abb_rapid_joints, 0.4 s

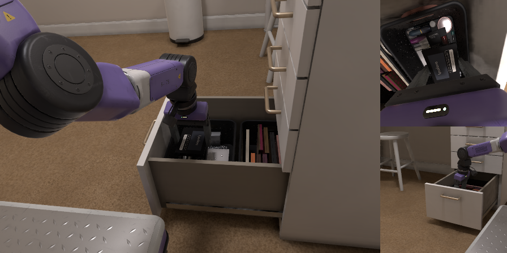R joints -73 -31 76 78 34 -62 -10, 636 -277 185, 17 -1 -98, 4 100 0, 84. Torso joints 89. Camera 33 -432 731, 76 20 -62, 17 -98 -11
MoveAbsJ [-72.9,-31.4,75.6,77.7,33.6,-62.0,-9.7], vmax, fine, tool0;
g_MoveTo 83.6;
Set_torso [89.5];

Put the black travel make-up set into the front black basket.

MoveAbsJ [-73.2,-31.4,75.8,76.8,34.3,-61.5,-10.5], vmax, fine, tool0;
g_MoveTo 78.6;
